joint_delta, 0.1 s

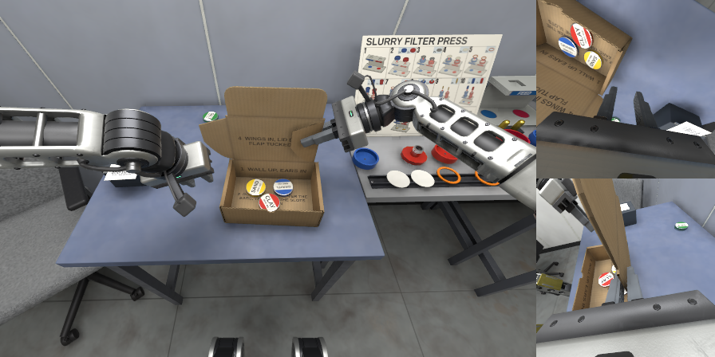R joints 53 41 -57 80 -63 61 -74, 510 -88 162, 4 87 -50, 100 -2 6, 7. L joints 85 51 -103 127 -126 68 -83, 416 148 132, 40 -11 -91, -18 96 -20, 31. Torso joints 432. Base. Head 0 52. Camera 115 0 518, 62 0 -79, 0 -100 0

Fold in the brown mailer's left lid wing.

R499500499500499498501498 L495574542452642428477500 B500500500 E499499
